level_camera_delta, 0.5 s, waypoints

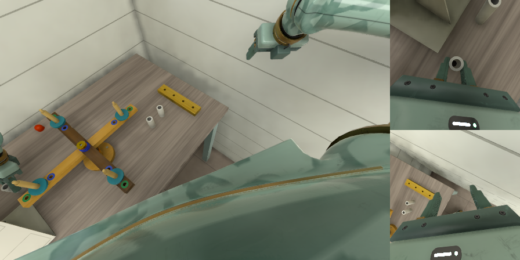R 204 321 427, -3 86 50, 100 1 5, 68. L -653 598 84, -15 86 -48, -95 0 30, 26. Base. Camera 638, 0 89 47, 100 0 0

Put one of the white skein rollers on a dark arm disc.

R500501500499500500500 L507482505501507500490 B500500500
